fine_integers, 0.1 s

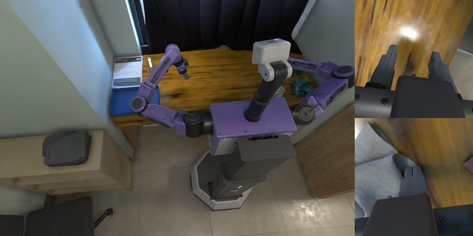R 468 -354 14, -8 3 -100, 96 -25 -8, 0. L 490 239 191, 6 -34 -94, -99 -17 0, 50. Base. Camera -342 318 1179, 47 0 -88, -8 -100 -4
46771,-35405,1443,-24308,-18771,744,0,48983,23946,19082,22110,-18620,3873,5028,0,0,0

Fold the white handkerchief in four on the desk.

47563,-34570,1229,-24247,-19081,630,469,49009,23914,19076,22112,-18620,3863,5028,19,0,3
